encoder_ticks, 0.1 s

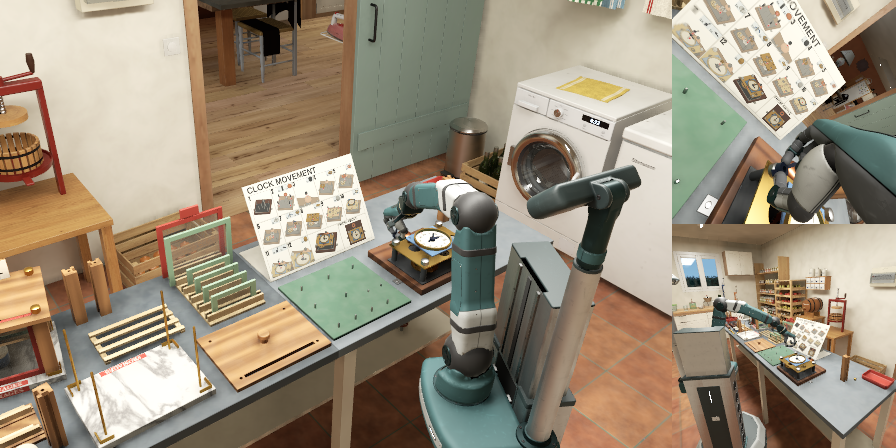R joints 84 8 111 23 -18, 123 -523 141, -18 -6 -98, 35 -94 0, 5, tips 17 32 107, 18 60 108, 6 45 66. Torso joints 471. Base. Camera 537 1051 1186, -12 -84 -53, -99 12 3
2999,2136,3311,2311,1847,5,17,32,107,18,60,108,6,45,66,471,0,0,2048

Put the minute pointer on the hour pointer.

3074,2144,3278,2333,1840,0,17,33,105,19,55,106,6,45,65,471,0,0,2048
